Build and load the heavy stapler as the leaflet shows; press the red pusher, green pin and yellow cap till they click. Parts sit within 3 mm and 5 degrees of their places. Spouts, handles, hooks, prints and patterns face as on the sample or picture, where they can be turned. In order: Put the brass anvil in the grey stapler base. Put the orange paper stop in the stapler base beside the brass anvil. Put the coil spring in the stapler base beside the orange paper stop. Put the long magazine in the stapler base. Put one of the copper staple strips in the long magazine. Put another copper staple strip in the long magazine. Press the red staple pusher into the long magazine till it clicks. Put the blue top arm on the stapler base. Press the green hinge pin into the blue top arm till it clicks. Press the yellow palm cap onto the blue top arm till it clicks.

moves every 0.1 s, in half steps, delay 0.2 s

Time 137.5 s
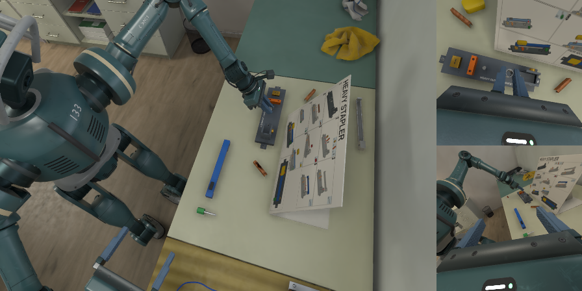C561 R447637269540521589589516457110e365669231 L530691392556582487477500403015e456595435

L509532525e505528509
L503518508
hold
hold
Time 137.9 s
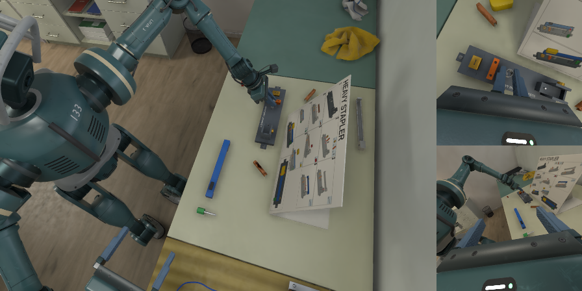C561 R447638269540521589589516457110e365669231 L535698404557582493488500401015e457602438

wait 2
L500500500
L500504500503500499500
L500508500
L498510499
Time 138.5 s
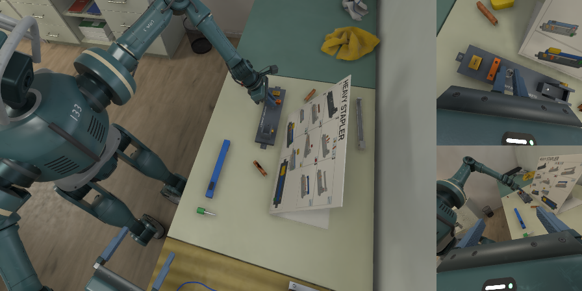C561 R447638269540521589589516457110e365669231 L535699405557582493488500401015e457603438

L498510499
L500510500502500501500
L500510500
L500510500
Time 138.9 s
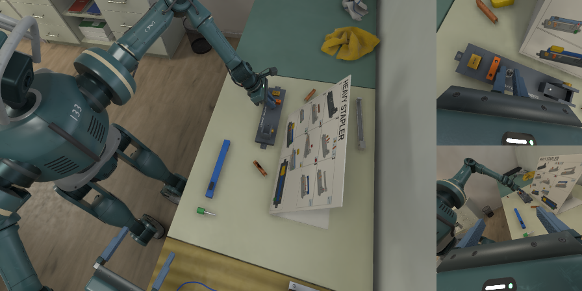C561 R447638269540521589589516457110e365669231 L535701405557582494488501401015e457605439

L500512500
L500512500
L500512500
L500510500
